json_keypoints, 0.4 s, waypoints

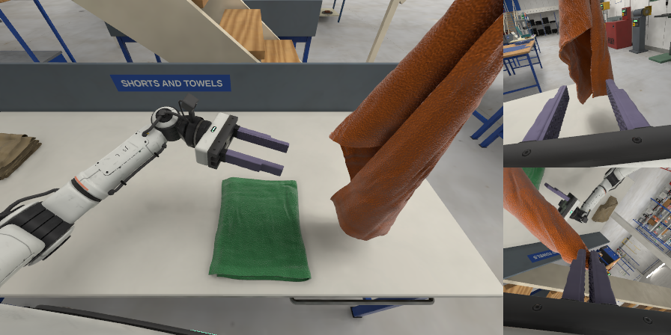R 402 -204 1400, 15 85 -51, -45 52 73, 7. L 458 -2 1045, -13 -98 -13, -99 13 0, 60. Base. Head 9 49. Camera 148 12 1360, 65 10 -75, 15 -99 0
{"right": {"points": [383.5, -305.4, 1461.3, 408.0, -210.5, 1390.7, 396.1, -196.7, 1410.2]}, "left": {"points": [473.4, 115.6, 1060.7, 418.5, 2.8, 1044.6, 497.6, -7.5, 1044.6]}, "base": [0.0, 0.0, 0.000], "head": [0.152, 0.851]}

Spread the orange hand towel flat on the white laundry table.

{"right": {"points": [379.7, -284.4, 1463.8, 390.4, -186.4, 1394.1, 373.9, -175.4, 1412.1]}, "left": {"points": [479.8, 126.7, 1047.1, 411.7, 21.7, 1028.9, 489.0, 2.0, 1028.3]}, "base": [-0.1, 0.0, 0.000]}
